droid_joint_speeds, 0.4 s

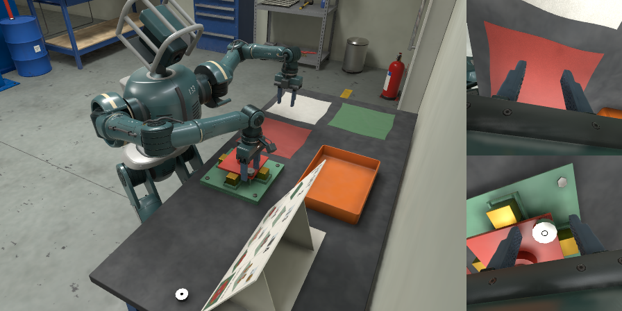R joints 104 0 -97 86 -77 86 69, 405 82 81, 2 -2 -100, 27 -96 3, 68. L joints 84 126 -71 123 -75 99 -72, 182 506 112, 3 -7 -100, 94 34 0, 50. Torso joints 314. Base. Camera 1071 -571 819, -61 53 -58, 66 75 -1

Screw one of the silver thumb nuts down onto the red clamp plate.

[0.00, 0.00, -0.01, -0.01, 0.01, 0.00, 0.12, 0.38, 0.00, 0.00, 0.00, 0.00, 0.00, 0.00, 0.00, 0.54, 0.000, 0.000, 0.000, 0.000]
